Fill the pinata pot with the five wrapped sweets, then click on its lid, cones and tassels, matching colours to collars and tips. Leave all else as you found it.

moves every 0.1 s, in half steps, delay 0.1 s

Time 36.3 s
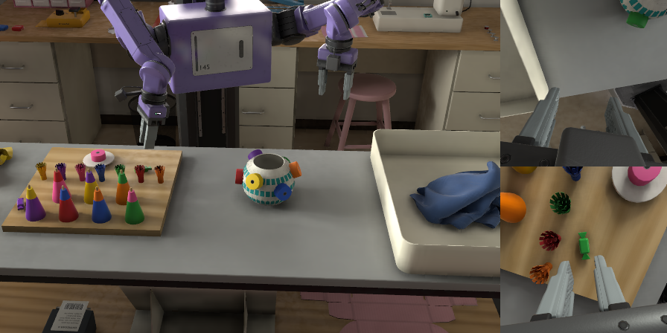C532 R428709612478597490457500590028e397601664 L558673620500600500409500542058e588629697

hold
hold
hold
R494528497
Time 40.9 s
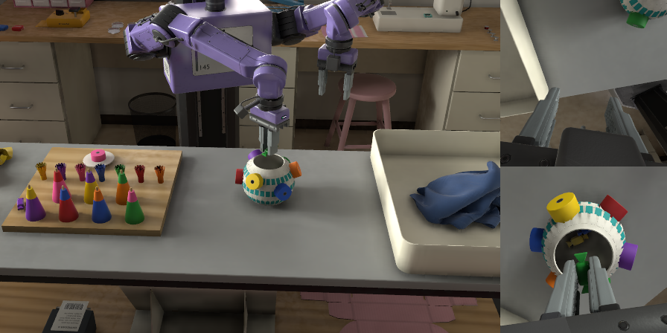C532 R514698588500600499429500571016e448631639 L558673620500600500409500542058e588629697

R500578498
R498610498
R500616500
R498598502
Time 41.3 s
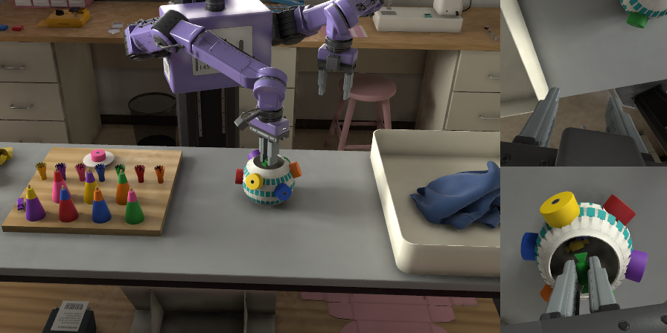C532 R514711587500600501429499571016e450637637 L558673620500600500409500542058e588629697

R500566502500500498512
R500534500
hold
hold
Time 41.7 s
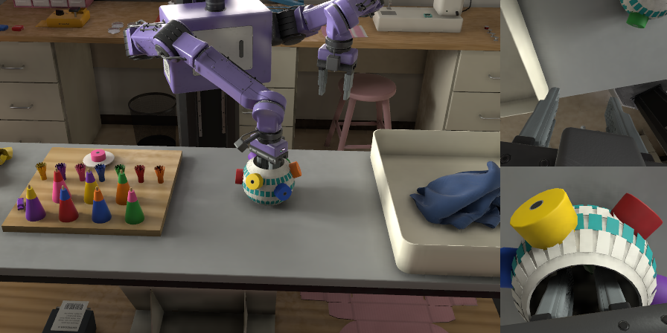C532 R514722587500600501429500571028e450641636 L558673620500600500409500542058e588629697

hold
hold
R500466500
R498430500e489470505
